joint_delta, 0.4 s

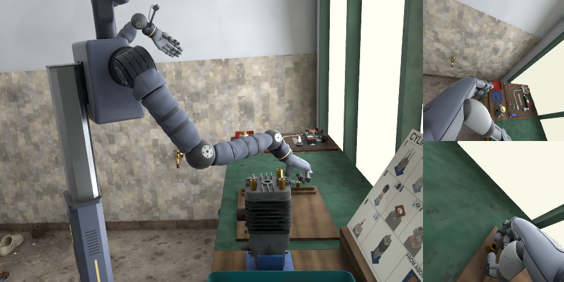R joints 24 19 -16 71 2 -59 36, 625 -313 23, 0 0 -100, 93 -37 0, 14, tips 17 27 107, 17 68 108, 7 43 74, -10 40 66, -21 39 59. L joints 41 80 1 126 74 -91 123, 479 371 555, 64 -54 -54, -44 -84 32, 96, tips 15 12 123, 21 -106 124, 4 -106 125, -13 -107 122, -28 -104 102. Torso joints 862. Base. Camera -273 -1347 576, 45 86 -26, 88 -48 -7

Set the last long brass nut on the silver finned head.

R500499499494498505501495t501505499i501495500m500500500r500500500l500500500 L501500499500500500500500 B500500500
